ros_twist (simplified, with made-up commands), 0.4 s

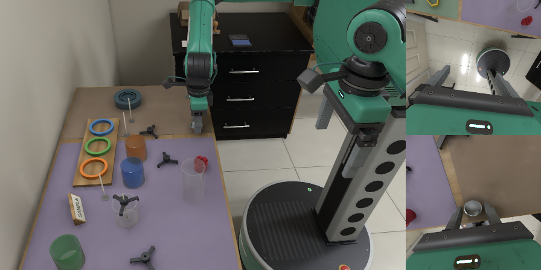R 510 -30 874, 0 0 -100, 0 -100 0, 53. L 315 397 1167, 0 0 -100, 0 -100 0, 110. Camera 601 789 1549, -10 -74 -66, -99 10 4

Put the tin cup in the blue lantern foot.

right_twist: {linear: {x: 0.000, y: -0.002, z: -0.001}, angular: {x: -0.01, y: -0.01, z: 0.00}}
right_gripper: {position: 0.039}
left_twist: {linear: {x: 0.000, y: 0.000, z: 0.000}, angular: {x: 0.00, y: 0.00, z: 0.00}}
left_gripper: {position: 0.110}
